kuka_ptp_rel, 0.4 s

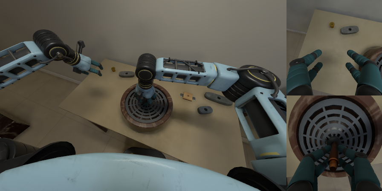R joints 86 14 -88 104 83 -91 -154, 384 34 133, 4 1 -100, -45 -89 -3, 13, tips 18 -14 132, 19 15 132, -19 15 131, -19 -15 131. L joints 82 83 -75 123 -105 74 -50, 491 328 206, 48 -2 -88, -3 -100 0, 61, tips 19 39 131, 19 -38 131, -19 -39 131, -19 39 131. Torso joints 635. Base. Head 7 56. Camera 124 10 563, 55 7 -83, 12 -99 0

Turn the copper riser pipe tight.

R: PTP_REL {A1 0.03, A2 0.05, A3 0.10, A4 0.18, A5 0.08, A6 -0.06, A7 -0.52}
R: SET_thumb({thumb_x 0.0, thumb_y -5.1, thumb_z -0.9})
R: SET_index({index_x 0.0, index_y 3.1, index_z 0.1})
R: SET_middle({middle_x 0.0, middle_y -5.3, middle_z 0.5})
R: SET_ring({ring_x 0.0, ring_y 6.3, ring_z 0.5})
L: GRIP(61.5)
